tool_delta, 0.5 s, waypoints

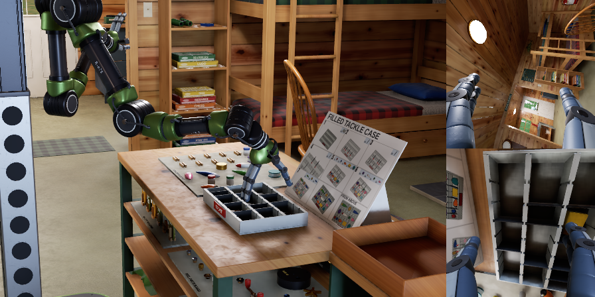R 139 640 1910, 12 99 7, -87 14 -48, 126, tips 0 -77 144, 12 79 145, -12 77 146. L -421 285 2961, 35 -29 89, 10 96 27, 126, tips 0 75 145, 12 -74 147, -12 -74 147. Base. Camera 718, 0 26 97, 100 -1 0

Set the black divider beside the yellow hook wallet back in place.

R498508497500497480485t500514501i500483502m500485501 L500500500500500500500i500500500m500500500 B500500500
